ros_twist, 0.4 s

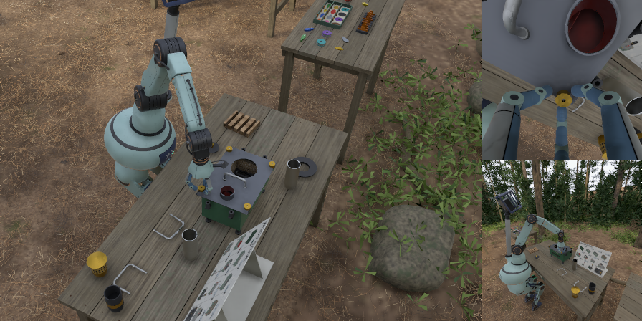R 365 -277 193, 2 1 -100, 3 -100 -1, 35, tips 0 -25 147, 23 13 146, -22 12 146. Base. Camera 955 -1329 1575, -27 65 -71, 90 42 5

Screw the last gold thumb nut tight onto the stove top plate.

twist: {linear: {x: -0.005, y: -0.003, z: 0.000}, angular: {x: 0.00, y: -0.01, z: 2.09}}
gripper: {position: 0.035}
thumb: {thumb_x: 0.000, thumb_y: 0.000, thumb_z: 0.000}
index: {index_x: 0.000, index_y: 0.000, index_z: 0.000}
middle: {middle_x: 0.000, middle_y: 0.000, middle_z: 0.000}
cmd_vel: {linear: {x: 0.000, y: 0.000}, angular: {z: 0.000}}
